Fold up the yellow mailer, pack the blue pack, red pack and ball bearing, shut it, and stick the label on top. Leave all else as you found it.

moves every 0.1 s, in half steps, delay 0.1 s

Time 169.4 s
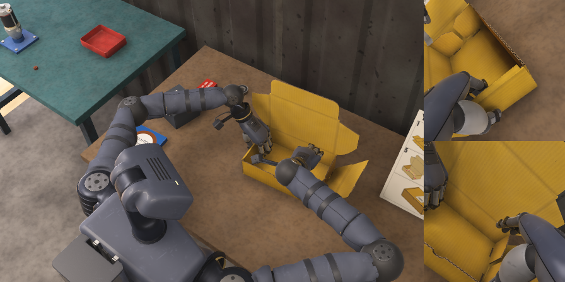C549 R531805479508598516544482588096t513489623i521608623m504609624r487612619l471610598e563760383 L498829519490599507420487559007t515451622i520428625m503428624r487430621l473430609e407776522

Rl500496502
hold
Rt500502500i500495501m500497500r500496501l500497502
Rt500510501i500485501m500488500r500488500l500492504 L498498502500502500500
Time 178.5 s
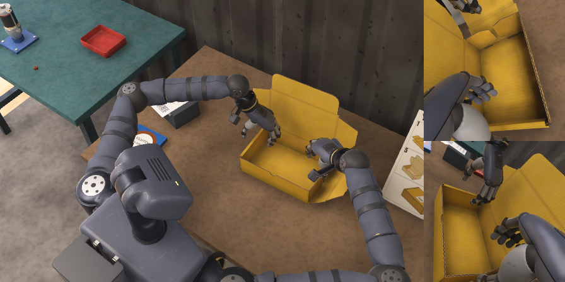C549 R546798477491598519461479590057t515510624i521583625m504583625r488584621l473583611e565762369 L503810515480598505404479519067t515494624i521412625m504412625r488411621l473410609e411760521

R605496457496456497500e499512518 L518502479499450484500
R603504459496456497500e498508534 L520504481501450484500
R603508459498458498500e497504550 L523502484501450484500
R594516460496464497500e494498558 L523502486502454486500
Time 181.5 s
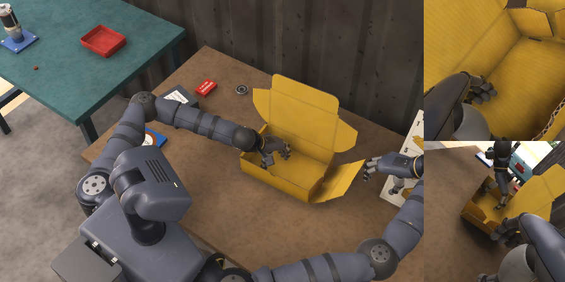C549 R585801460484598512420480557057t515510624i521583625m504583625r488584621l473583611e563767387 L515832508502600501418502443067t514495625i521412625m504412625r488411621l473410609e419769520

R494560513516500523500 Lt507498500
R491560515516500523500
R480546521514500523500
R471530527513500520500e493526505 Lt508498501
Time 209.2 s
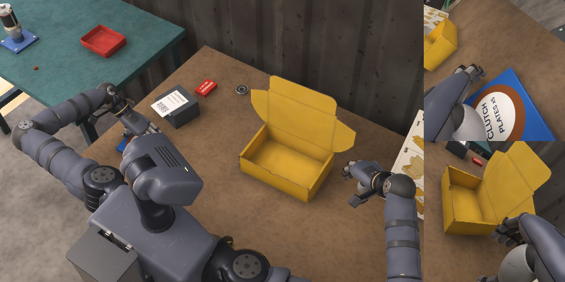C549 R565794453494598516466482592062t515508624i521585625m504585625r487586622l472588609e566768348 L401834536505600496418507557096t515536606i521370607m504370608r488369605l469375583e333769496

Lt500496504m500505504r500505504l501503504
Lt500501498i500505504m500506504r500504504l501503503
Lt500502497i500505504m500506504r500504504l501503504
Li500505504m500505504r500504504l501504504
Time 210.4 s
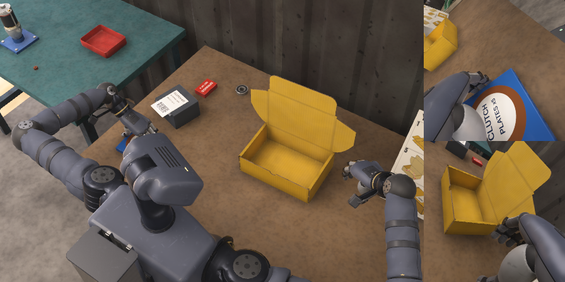C549 R565794453494598517466482592062t515508624i521585625m504585625r487586622l472588609e566768348 L402834536505600496418507557096t515536607i521385619m504388622r488387618l472391599e333769496

Lt500485510i499512504m500505500r500502501
Lt500479512i499516504m500508501r500504501
Lt500484509i499513504m500507501
Lt497490504i500517506m500511502r500508502
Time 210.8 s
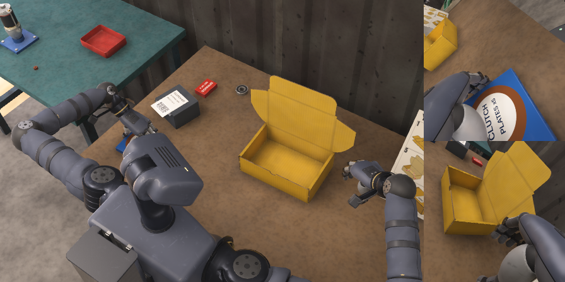C549 R565794453494598517466482592062t515508624i521585625m504585625r487586622l472588609e566768348 L401834536505600496418506557096t517528614i521386619m504386621r488386619l472395602e333768496

Lt495492502i500521507m501513503
Lt494493502i500523507m501514503r501510503
hold
L501492496t492494501i501524507m501515503
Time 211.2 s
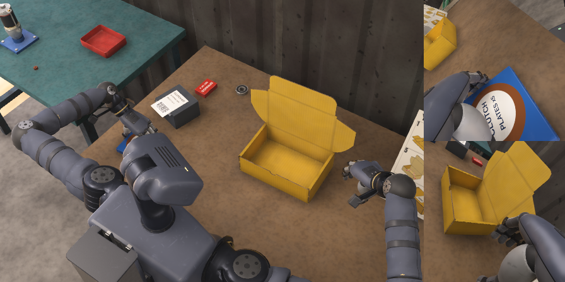C549 R565794453494598517466482592062t515508624i521585625m504585625r487586622l472588609e566768348 L401834536504600497418505557096t518524617i521383618m504384621r487385618l472395602e333768497

L500470498
L502448498t491495500m501515503
L505438497
L517440493
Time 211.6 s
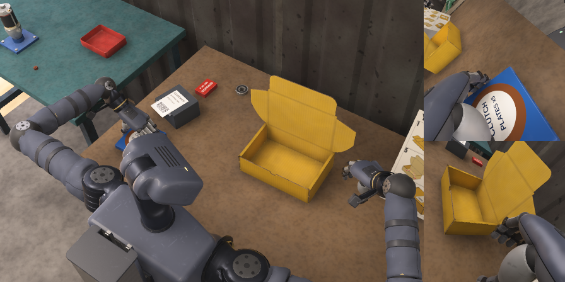C549 R565794453494598516466482592062t515508624i521585625m504585625r487586622l472588609e566768348 L402826536505600496418506557096t517524616i521384618m504384621r488385617l472395602e333768495

L541446487t493496500i500525507m501516503r501511504
L560456480
L571466476
L578472473t494496501r501512504
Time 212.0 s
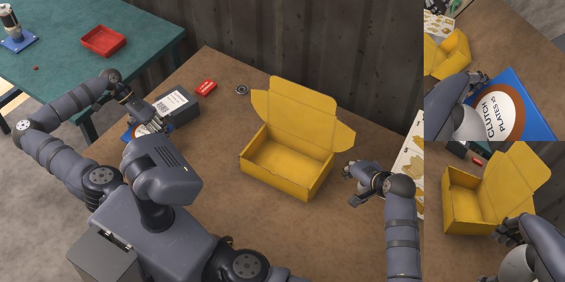C549 R565794453494598516466482592062t515508624i521585625m504585625r487586622l472588609e566768348 L411816532505600496418506557096t516526615i522384619m505385621r488385618l472395602e334768497

Re502500500 L580476473e529498531
Re502500500 L580478473e533494534
L579480475500500498500e536498537
Re502502500 L579484475e542500538
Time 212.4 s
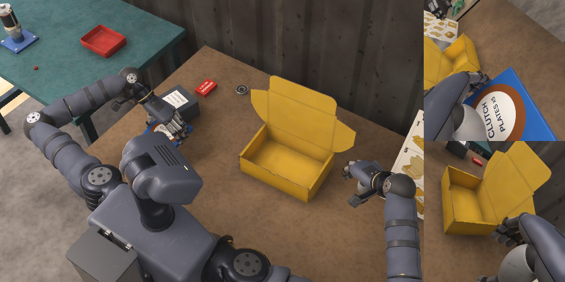C549 R565794453494598516466482592062t515508624i521585625m504585625r487586622l472588609e566768348 L429811526505600496418506557096t516526615i522385619m505385621r488385618l472395602e340767504

L582484474e548500541
Re500496498 L582484474t495495501i500525507r500512504e552498539
L581488476e556498540
L583492476e560498539
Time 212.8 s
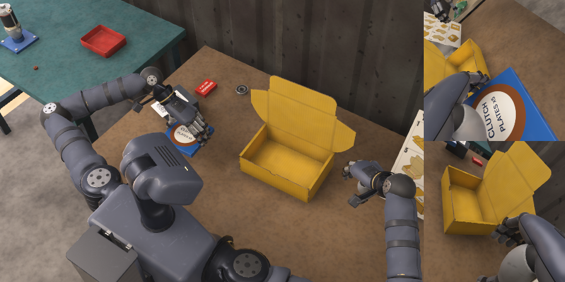C549 R565794453494598516466482592062t515508624i521585625m504585625r487586622l472588609e566768348 L447807521505600496418506557096t517526614i522385619m505386621r488386618l472395602e351767513

L583494478e567496534
L583492478e568492532
L583494478
L583498478
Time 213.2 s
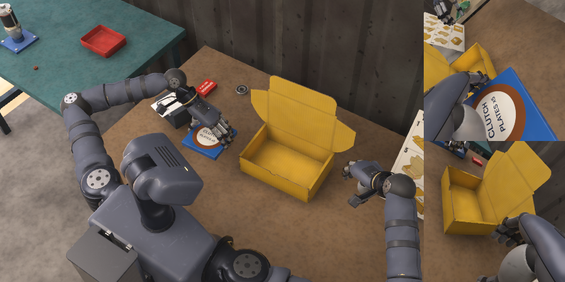C549 R565794453494598516466482592062t515508624i521585625m504585625r487586622l472588609e566768348 L466806515505600496418506557096t517526614i522385619m505386621r488386618l472395602e366766521

L583498480
L583500480
L585500480e583492514
L584500482e580490510
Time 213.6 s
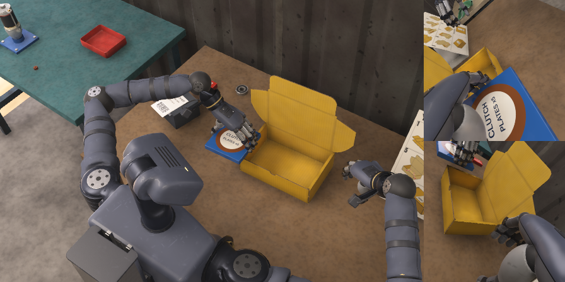C549 R565794453494598516466482592062t515508624i521585625m504585625r487586622l472588609e566769348 L485807511505600496418507557096t517526614i522385619m505386621r488386618l472395602e383766526

L584500482e580496506
L582504482e585500501
L584504482e582498496
L584504484e581498492
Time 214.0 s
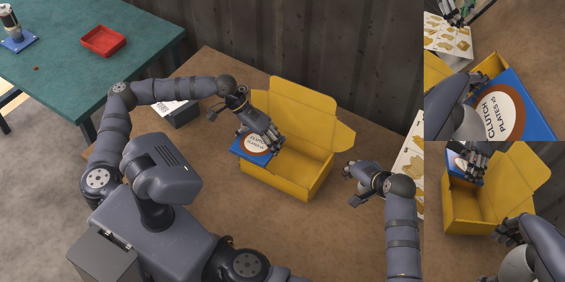C549 R565794453494598516466483592062t515508624i521585625m504585625r487586622l472588609e566768348 L503808507505600496418506557096t517526614i522385619m505386621r488386618l472395602e402765527

L584500484e586500486
L573514486e574508484
L557532490e557516486
L536546494e534522490
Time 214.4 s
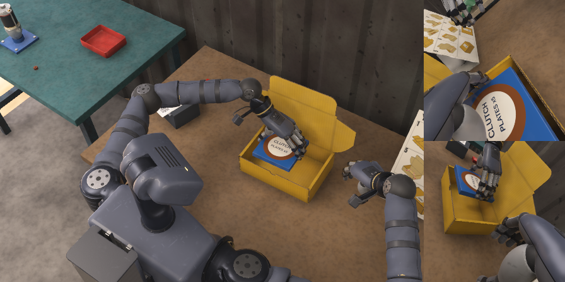C549 R565794453494598516466482592062t515508624i521585625m504585625r487586622l472588609e566768348 L521810503505600496418506557096t517526614i522385619m505386621r488386618l472395602e420766524

L513558498e511530496
L500562502e504532499
L498564500t495495502m500515503r501513504e500536498
L498556500e500530498
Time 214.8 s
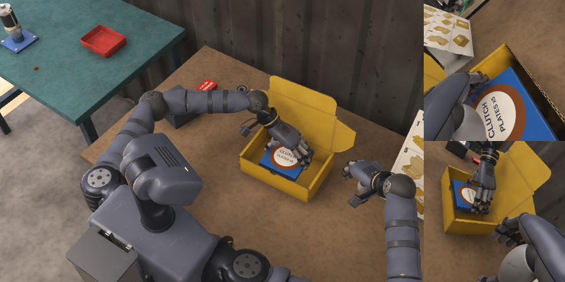C549 R565794453494598516466482592062t515508624i521585625m504585625r487586622l472588609e566768348 L524823503505600496418507557096t517526614i522385619m505386621r488386618l472395602e425772522

L498542500e502520498
L500528500
L500522500
L498518500
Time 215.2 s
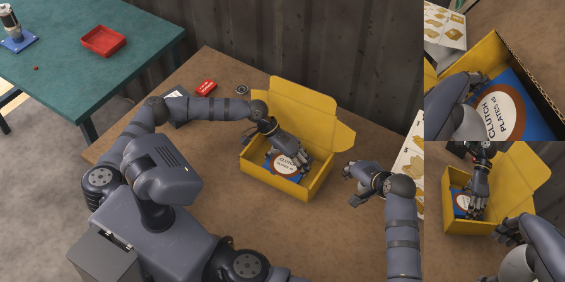C549 R565794453494598516466482592062t515508624i521585625m504585625r487586622l472588609e566768348 L524832503506600496418507557096t518527615i522385619m505386622r488386619l472395602e425777522

L498508500
L498508500500502500500
hold
L498506500
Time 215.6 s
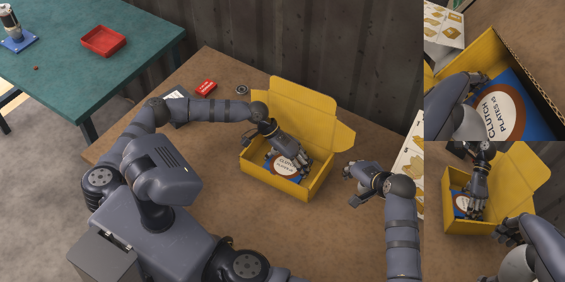C549 R565794453494598517466482592062t515508624i521585625m504585625r487586622l472588609e566768348 L524833503505600497418506557096t518527615i522385619m504386622r488386619l472395602e425778522

Lt496496502i500513505m500508502r501507502
Lt499500500i500501500m500501500r500501500
Lt499502499i500499499m500499499r500499499l500499499
Lt498503497i500498498m500498498r500498499l500497498
Lt499504497i500497498m500497497r500497498l500495497
Lt499505495i500492493m500490492r500491493l500491493
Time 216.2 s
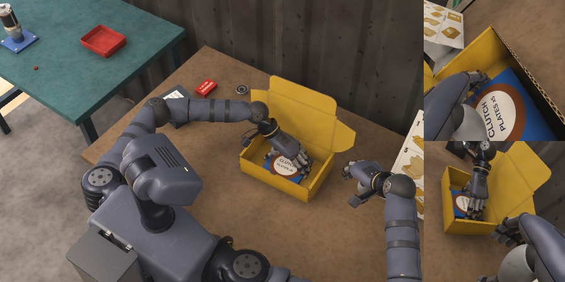C549 R565794453494598517466482592062t515508624i521585625m504585625r487586622l472588609e566769348 L524834503505600497418506557096t518531612i522382617m504383620r488383617l472393600e425778522

Lt499505494i500488489m500489490r500489490l498484485
Lt498505493i499490491m500489490
Lt498504494r499493493
L500500500t499501499l499496495
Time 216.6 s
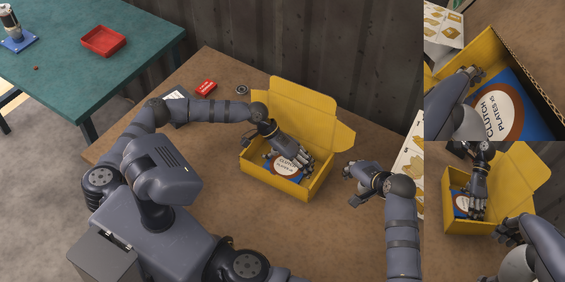C549 R565794453494598516466482592062t515508624i521585625m504585625r487586622l472588609e566769348 L524834503505600496418506557096t516537605i521371607m504371609r488373608l470377586e425779522

L500496500t500500501
L500484500r500499499
L500462500
L500438500
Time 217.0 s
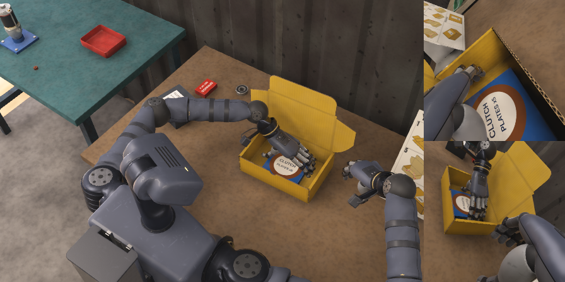C549 R565794453494598516466482592062t515508624i521585625m504585625r487586622l472588609e566768348 L524832503505600496418507557096t515537606i521370606m504369608r487369604l470376585e425778522

L496420501500498500500e491450507
L483408503500496500500
L458414511500490502500
L421438523500480502500
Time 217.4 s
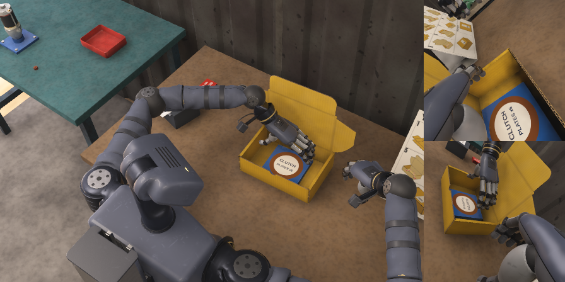C549 R565794453494598517466482592062t515508624i521585625m504585625r487586622l472588609e566769348 L521813503506600497417507555096t515537606i521370606m504369608r488369604l470376585e422769523

L397456535500472500500
L389462544500470502500e377468509
L392464550500470502500e385468498
L399466556500466502500
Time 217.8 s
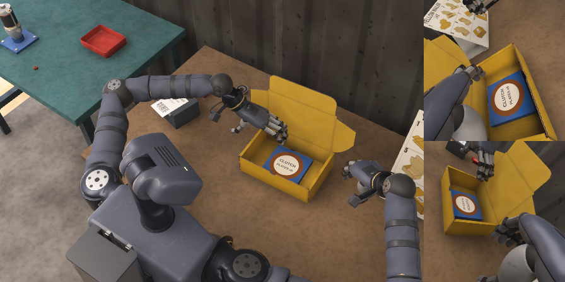C549 R565793453494598517466482592062t515508624i521585625m504585625r487586622l472588609e566768348 L499803512506600498407506537096t515537606i521370606m504369608r488369604l470376585e399761527

L404466564499464504500
L408466575499464504500
L416470585500462502500e423490476
L425474593502460502500e439488477
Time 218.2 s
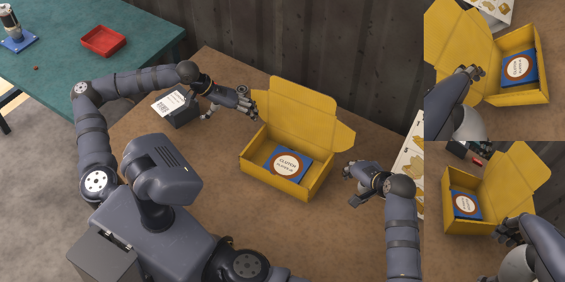C549 R565794453494598517466482592062t515508624i521585625m504585625r487586622l472588609e566768348 L478796527505600499401505509096t515537606i521370606m504369608r488369604l470376585e376758524

Re502496500 L434482600501458504500
L445490608499456504500
L454502614499456504500
L464514615499458504500
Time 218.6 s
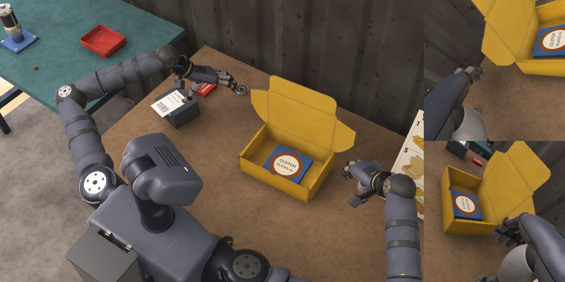C549 R565793453494598517466482592062t515508624i521585625m504585625r487586622l472588609e566768348 L464792551503600500403503476096t515537606i521370606m504369608r488369604l470376585e365756520

L474526615502458502500
L482540615502458502500
L489550612500460502500
L494562606500462502500e551512519
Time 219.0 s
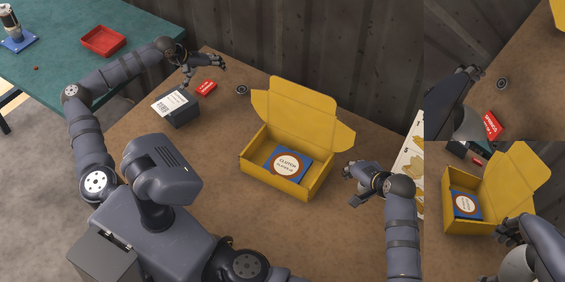C549 R565794453494598517466482592062t515508624i521585625m504585625r487586622l472588609e566768348 L459799576501600500415501447096t515537606i521370606m504369608r488369604l470376585e369758521

L499574601502462502500e558516518
L504580596502464502500e566522516
L504570572502472500500
L504536535
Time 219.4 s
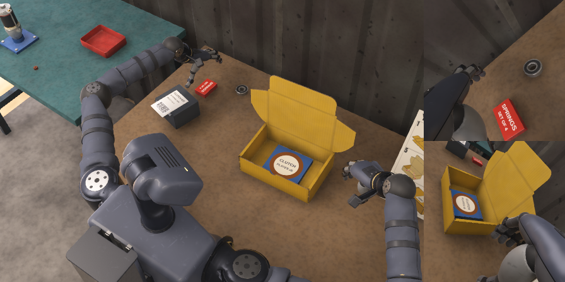C549 R565794453494598516466482592062t515508624i521585625m504585625r487586622l472588609e566768348 L458815598500600499433499425096t515537606i521370606m504369608r488369604l470376585e382762525

hold
L502498498502500500500
hold
L502514500t500495505i500505505m500505505r500505505l502505506
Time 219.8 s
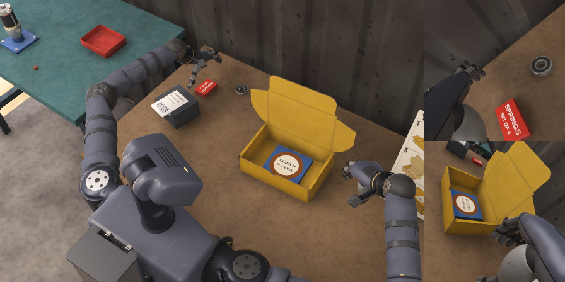C549 R565793453494598517466482592062t515508624i521585625m504585625r487586622l472588609e566768348 L458817600500600500436500423096t515537606i521370606m504369608r488369604l470376585e386764526

L502538502
L502552502i500505504m500505504r500505504l502505505
L502548500500502500500t500497503i500506505m500506504r500506504l501505505
L502540498t500497502i500506504m500505504r500505504l500505505
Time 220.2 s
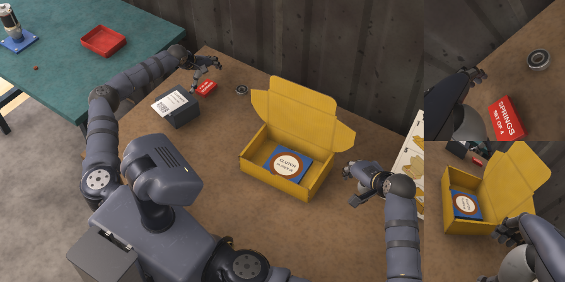C549 R565794453494598516466482592062t515508624i521585625m504585625r487586622l472588609e566768348 L459826601500600500436500423096t515532611i521375611m504375612r488374609l472382592e387767526

L500536498t500497502i500505504m500505504r500504504l500506505
L500528500t500497502i500506504m500504504r500504503
L500514502t500497502m500505503r500505504l500505504
Lt500497502i500505503m500505503r500506504l500505503
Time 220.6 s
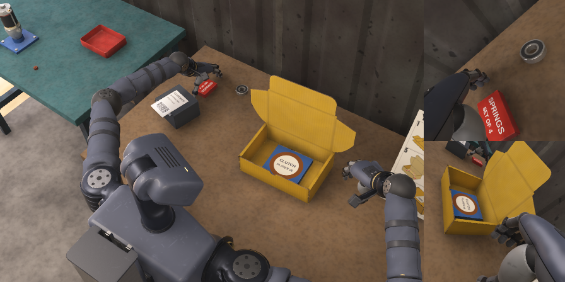C549 R565794453494598516466482592062t515508624i521585625m504585625r487586622l472588609e566768348 L459833601500600500435500424096t515528614i521382617m504381618r488380614l472389598e388771526

Lt500496502i500505503m500506503r500505503l500504503
Lt500495503i500504503m500505503r500506503l500506504
Lt500495503i500504503m500504503r500505503
Lt500495503i500504503m500504503r500505503l500505503
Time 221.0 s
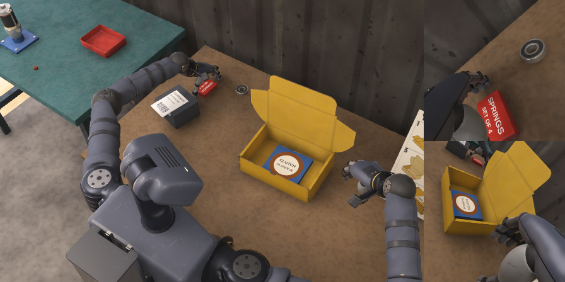C549 R565794453494598517466482592062t515508624i521585625m504585625r487586622l472588609e566768348 L459833601500600500435500424096t515523617i521387620m504387621r488387618l472395602e388771526

Lt500496503i500506504m500504503r500504503
Lt500496502i500507503m500505503r500505502l500503502
Lt500494503i500507503m500505502r500505501l500501500
Lt500494503i500505502m500506501r500506500l500502501
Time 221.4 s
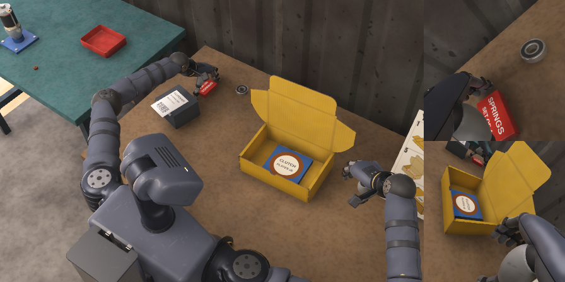C549 R565794453494598517466482592062t515508624i521585625m504585625r487586622l472588609e566768348 L459833601500600500435500424096t515518620i521396625m504392625r488393621l472399604e388771526

Li500504500m499506500r500506500l500505502
Lt500495502r500506500l500505502
Lt500495502m500505500r500506500l500505502
Li501498499m500505500r500506500l500506502
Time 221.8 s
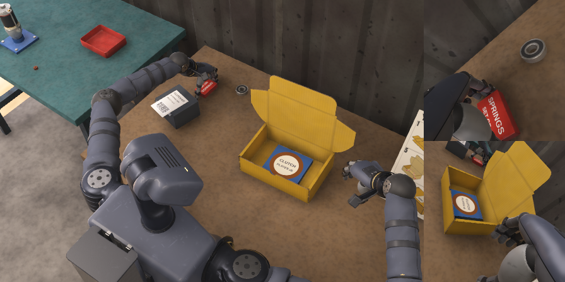C549 R565794453494598516466482592062t515508624i521585625m504585625r487586622l472588609e566768348 L459833601500600500435500424095t515512623i520404627m504399625r488400621l473408608e388771526

Lt500497501i501496498m500505500r500506500l499505501
Lt500495500i501495498m500505500r499506500l499503500
Lt500495500i500491498m500505500r499506500l499500499
Lt500495500m500505500r500506500l499498498
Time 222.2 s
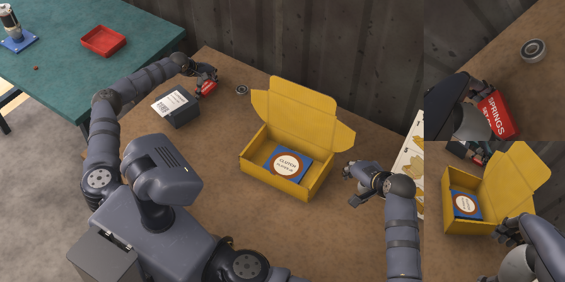C549 R565794453494598516466482592062t515508624i521585625m504585625r487586622l472588609e566768348 L459833601500600500435500424086t515506625i521404627m504405625r488408621l473417611e388771526

Lt500495500m500505500r500506500l499497498
Lt500494500m500505500r500506500l499497498
Lt500495500m500505500r500505500l500494499
Lt500501500m500505500r500500501
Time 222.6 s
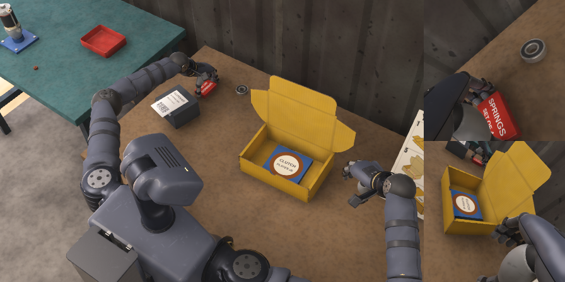C549 R565794453494598516466482592062t515508624i521585625m504585625r487586622l472588609e566768348 L459833601500600500435500424080t515500624i521398625m504411625r487414621l472414609e388771526

Lt500501500m500505500l500497500
Lt500497501i500499500m500499500r500495500l500498499
Lt500487501i500503501m500501500
Lt501479501i500507502m500502500
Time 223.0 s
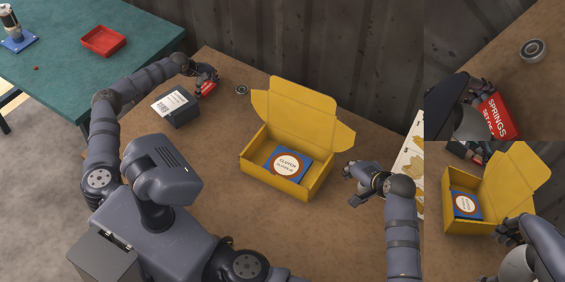C549 R565794453494598516466482592062t515508624i521585625m504585625r487586622l472588609e566768348 L459833601500600500435500424080t515501624i521398625m504413625r487412622l473410609e388771526

Lt500477499i500510502m500507499r500501500
Lt500482500m500510499
Lt499485499m501514498r501504500
L498486500t499485499m501515498r501505500l499497499
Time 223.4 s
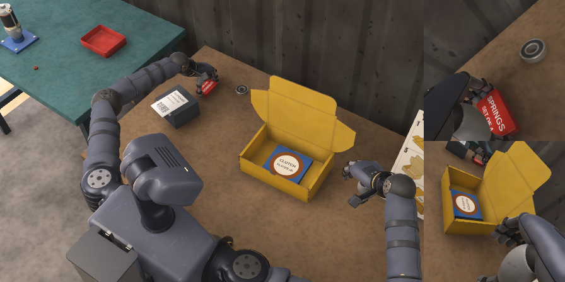C549 R565794453494598516466482592062t515508624i521585625m504585625r487586622l472588609e566768348 L459833601500600500435500424071t516493625i521406627m503409626r487409622l473412609e388771526

L498462498t499484499l499498499
Re500500502 L501444496t498483499i500501501m501513499e492470499
L503438492e490466496
L509440469500506500500e480468497
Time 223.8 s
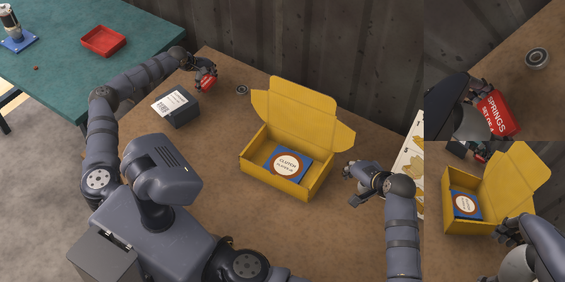C549 R565794453494598516466482592062t515508624i521585625m504585625r487586622l472588609e566768348 L459824600500600500435500424071t516494625i521406627m504410625r488411621l473413610e387767526

L515450438500514500500
L517460414500520500500
L521468402500522500500
L524474399500524502500r500502500
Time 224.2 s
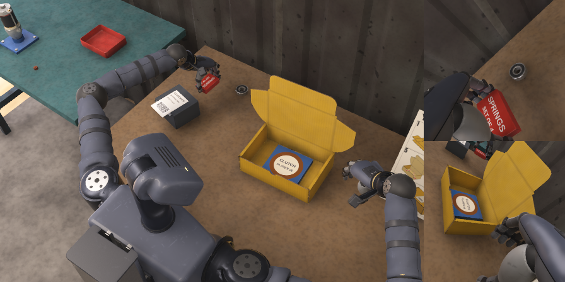C549 R565794453494598516466482592062t515508624i521585625m504585625r487586622l472588609e566768348 L462813585500600501427500432071t516494625i521406627m504410625r488411621l473413610e379761525

L526480397498524502500
L528482397498524500500e479488492
L530484398498526500500e485486493
L532486398498526500500
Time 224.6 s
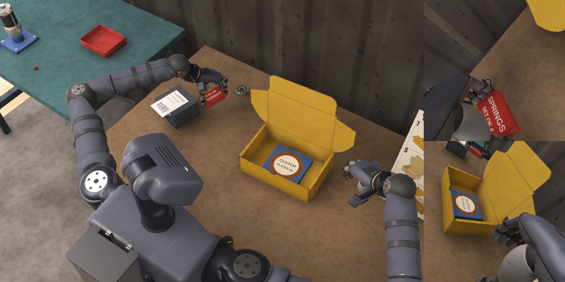C549 R565794453494598516466482592062t515508624i521585625m504585625r487586622l472588609e566768348 L468809563500600501416500446071t516494625i521406627m504410625r488411621l473413610e372759523

L536490399498526500500
L542490400498526500500
L547494403498526500500
L553496408498528500500e537490510
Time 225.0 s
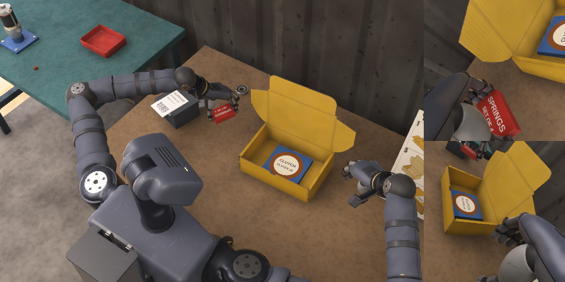C549 R565794453494598516466482592062t515508624i521585625m504585625r487586622l472588609e566769348 L476807540500600501407500464071t516494625i521406627m504410625r488411621l473413610e373758523

L560498411500528500500e555484512
L567500416500526500500
L573502421498526500500
L579502429498524500500t497483499r500503500
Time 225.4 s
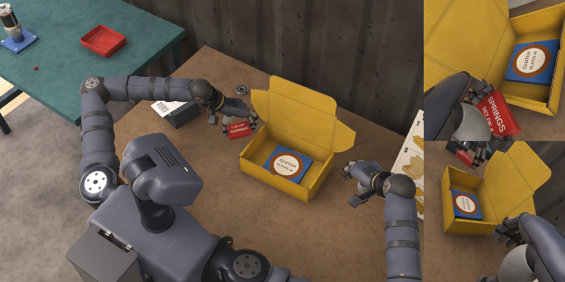C549 R565794453494598516466482592062t515508624i521585625m504585625r487586622l472588609e566768348 L490807521500600501401500484071t516494625i521406627m504410625r488411621l473413610e384755525

L584502435500524500500e593494504
L590504440500524500500e598496499
L594504447500522500500e599502493
L597506456500520498500e600508487
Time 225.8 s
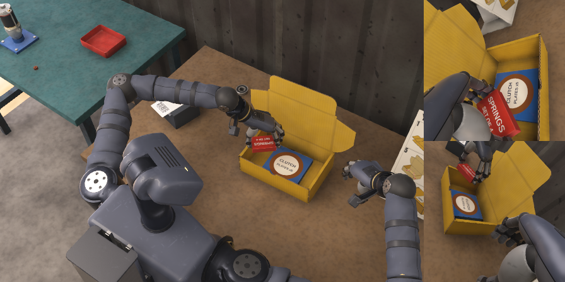C549 R565794453494598517466482592062t515508624i521585625m504585625r487586622l472588609e566768348 L509807506499600500400499503071t515495625i521406628m504410626r487411621l473413610e404755526

L598506462500520498500e597512480
L580518471500516500500
L552540483500510500500
L525556494
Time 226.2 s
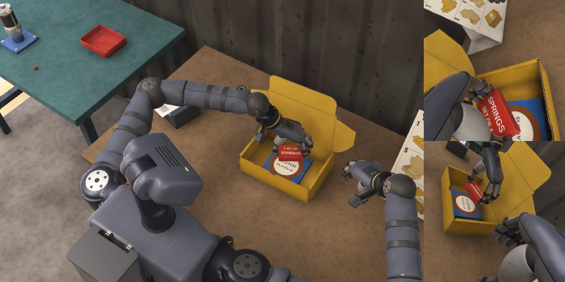C549 R565794453494598516466482592062t515508624i521585625m504585625r487586622l472588609e566768348 L528811498498600500401498516071t515495625i521406628m504410626r487410621l473412610e426757522

L508562499500502498500
L500554502
L498538500500500498500
L498528500e496508501
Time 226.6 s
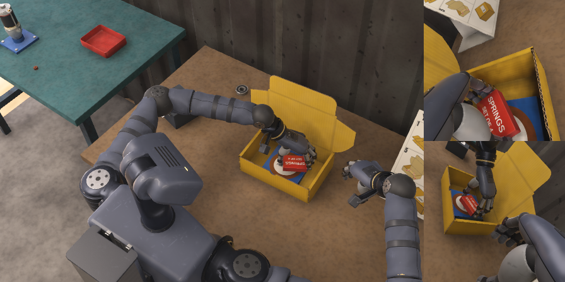C549 R565794453494598516466482592062t515508624i521585625m504585625r487586622l472588609e566768348 L530823498499600500402499518071t515495625i521406628m504410626r487411621l473412610e430765521

L498524500e500506500
L500516500e502508500
Le500504500
hold
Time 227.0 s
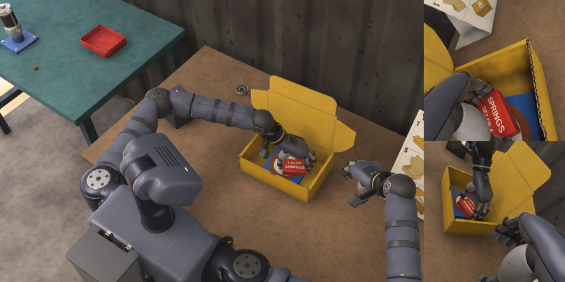C549 R565794453494598517466482592062t515508624i521585625m504585625r487586622l472588609e566768348 L530827498500600500402500517071t515495625i521406628m504410625r487411621l473412610e430767521

Lt500482499i500501500
Lt500483499m501512499
Lt500492500m500506500r500501500l500499500
Lt499500500i500499500m500500501r500499500l500499500
Lt499502500i500498500m500498500r500498500
Lt500503500i500497499m500497500r500497500l500498499
Lt500504500i500496499m500496499r500496500l500496499
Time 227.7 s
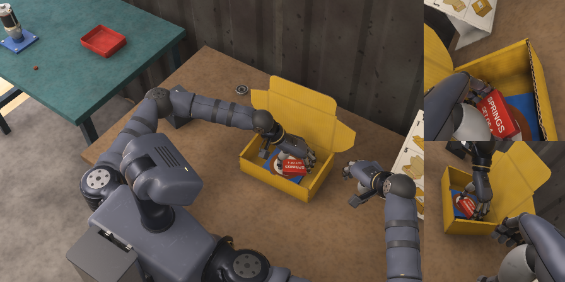C549 R565794453494598517466482592062t515508624i521585625m504585625r487586622l472588609e566768348 L530828498500600500402500517075t515497625i521404627m504409626r487409621l473411609e430767521

Lt500511499i500489495m500488499r500487500l500491496
Lt500512499i500483493m500488500l499487494
Li500485493r500491500
Li500492496m500497500l498491496
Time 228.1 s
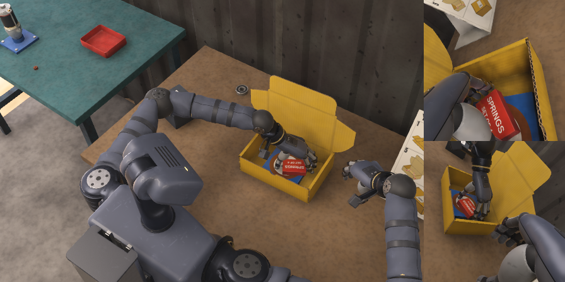C549 R565794453494598516466482592062t515508624i521585625m504585625r487586622l472588609e566768348 L530828498499600500402499517096t515509624i521395624m504397625r487397622l474405607e430767521

Li500499500
L500492500i500503501
L500482500i500504501l499498499
L500460500
